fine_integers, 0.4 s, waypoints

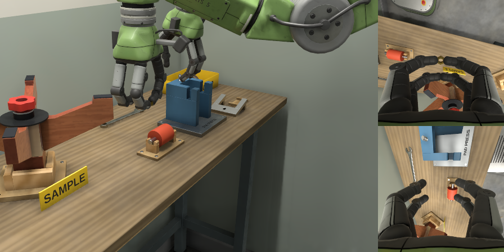R 481 85 177, 21 -1 -98, -98 1 -21, 56, tips 18 -36 147, 18 36 146, -18 36 146, -18 -36 146. L 390 353 181, 0 0 -100, -18 98 0, 8, tips 18 11 130, 18 -13 130, -18 -6 130, -18 6 129. Base. Camera -32 922 447, 45 -80 -39, -87 -50 3
48065,8549,17710,-21022,21227,-2366,5613,1849,-3603,14660,1842,3610,14645,-1842,3615,14628,-1842,-3602,14604,38951,35328,18120,2823,-31260,-37,790,1808,1099,13007,1842,-1290,13010,-1842,-591,12954,-1842,587,12949,0,0,0

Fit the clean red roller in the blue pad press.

44702,16203,15452,-21005,21186,-2301,5677,1849,-3640,14593,1842,3700,14572,-1842,3705,14554,-1842,-3634,14608,38948,35332,18131,2824,-31261,-22,0,1825,551,12733,1742,-443,12597,-1842,22,12607,-1842,-23,12604,-19,39,1
